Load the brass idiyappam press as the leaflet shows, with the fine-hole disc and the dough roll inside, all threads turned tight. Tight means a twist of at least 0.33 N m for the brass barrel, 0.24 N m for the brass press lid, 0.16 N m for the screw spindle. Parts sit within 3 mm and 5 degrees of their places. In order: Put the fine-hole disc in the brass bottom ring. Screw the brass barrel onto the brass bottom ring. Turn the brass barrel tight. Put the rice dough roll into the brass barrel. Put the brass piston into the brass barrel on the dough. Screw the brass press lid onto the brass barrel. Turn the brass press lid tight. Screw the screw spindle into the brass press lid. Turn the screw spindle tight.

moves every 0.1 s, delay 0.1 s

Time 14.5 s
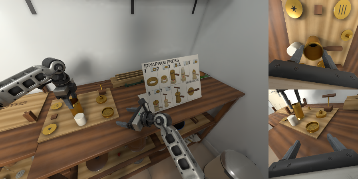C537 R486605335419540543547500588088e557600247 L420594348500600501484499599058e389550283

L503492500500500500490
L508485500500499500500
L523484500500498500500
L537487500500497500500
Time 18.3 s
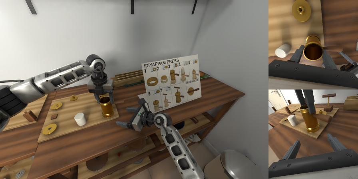C537 R486604335419540543547500588088e557600247 L464591347501600502599500487058e408546302

L500506499499552501500
L500506499500552501500
L500506499500552502500
L499506499500552502500
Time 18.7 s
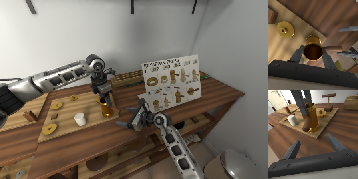C537 R486604335419540543547500588088e557600247 L464591347502600501561500420058e407545302

L499506499500552502500
L499506499500552502500
L499506499500551502500
L499506499500551501500
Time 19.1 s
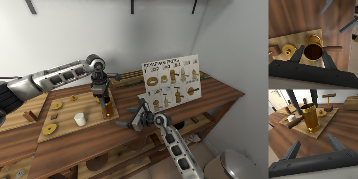C537 R486604335419540543547500588088e557600247 L464591347501600501486501401058e407543302

L498506499500552501500
L498506499500552501500
L498506499500552501500
L498506499500552501500
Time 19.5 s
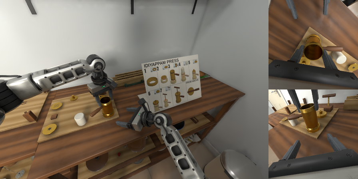C537 R486604335419540543547500588088e557600247 L464591347501600501420501440058e407542302

L498506499500551502500
L498506499500551502500
L498506499500552501500
L498506499500552501500
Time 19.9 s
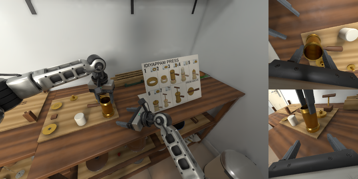C537 R486604335419540543547500588088e557600247 L464591348501600501401501515058e407541302

L498504499499542502500
L497500499499526502500
L497498499500513501500
hold
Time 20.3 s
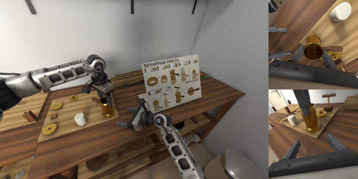C537 R486604335419540543547500588088e557600247 L464591347501600501422500563058e407540302

L500498500500501501500
hold
hold
L500499500500500500514
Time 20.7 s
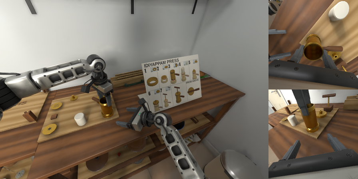C537 R486604335419540543547500588088e557600247 L464591347500600500424500565058e407540302

hold
hold
hold
L500501499500488500500
